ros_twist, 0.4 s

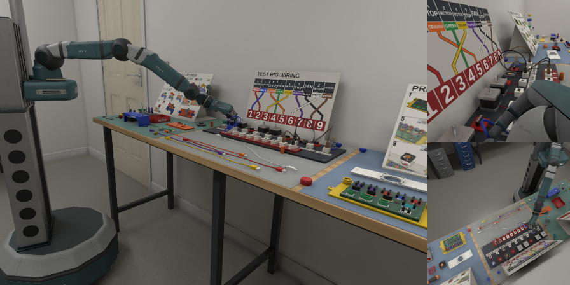R 816 -384 66, 70 18 -69, 32 -95 7, 0, tips 16 38 122, 17 55 123, 6 43 72. Base. Camera 174 -1449 297, 43 86 -27, 90 -44 3

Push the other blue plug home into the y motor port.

twist: {linear: {x: 0.000, y: 0.001, z: -0.001}, angular: {x: 0.00, y: 0.00, z: 0.00}}
gripper: {position: 0.006}
thumb: {thumb_x: 0.000, thumb_y: 0.009, thumb_z: 0.000}
index: {index_x: 0.000, index_y: -0.006, index_z: 0.000}
middle: {middle_x: 0.000, middle_y: 0.000, middle_z: 0.000}
cmd_vel: {linear: {x: 0.000, y: 0.000}, angular: {z: 0.000}}
